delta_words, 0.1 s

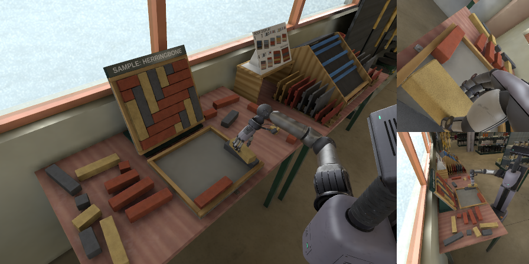R 260 800 802, 0 100 0, -85 0 -53, 42, tips 13 12 105, 18 67 105, 3 67 105, -10 67 102. Base. Camera 1720, 4 66 75, 100 -6 0

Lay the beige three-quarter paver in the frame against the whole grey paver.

R left 21 up 2 near 19 ccw 9 close 15t502540486i500477494m500488497r500494499 B500500500
